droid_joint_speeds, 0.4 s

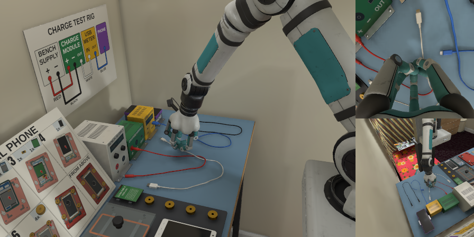R joints 35 35 106 22 25 127, 581 -301 37, 28 -2 -96, -96 1 -28, 2, tips 0 0 128, 7 -3 146, 9 10 132, -9 9 132, -6 -4 146. Torso joints 647. Base. Camera 272 520 647, 30 -81 -50, -94 -33 -4

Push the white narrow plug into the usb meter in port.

[-0.01, 0.12, -0.08, 0.00, 0.01, -0.02, 1.00, 0.000, 0.000, 0.000, 0.000, 0.000, 0.000, 0.000, 0.000, 0.000, 0.000, 0.000, 0.000, 0.000, 0.000, 0.000, 0.000, 0.000, 0.000, 0.000]
